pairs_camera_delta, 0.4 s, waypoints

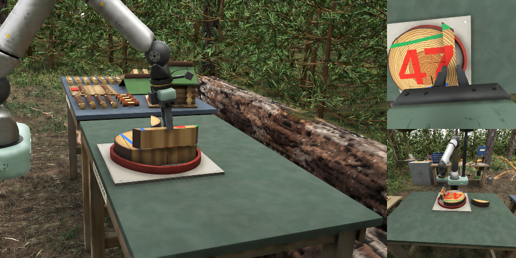R -80 -13 1281, 12 94 33, 36 27 -89, 24. Base. Camera 497, 4 -96 -28

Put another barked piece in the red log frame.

position x=-1 y=+18 z=+7 rotation rx=+0.2 ry=+0.1 rz=-0.5 grip=-10
